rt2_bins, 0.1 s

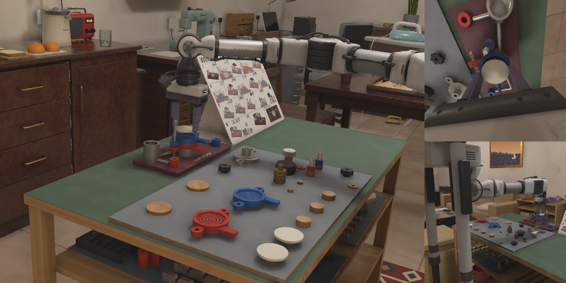R 906 76 98, 0 0 -100, 100 1 0, 57. Base. Camera 153 1233 497, 47 -83 -31, -86 -51 6

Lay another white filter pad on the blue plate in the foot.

0 127 128 124 128 128 128 127 128 128 128
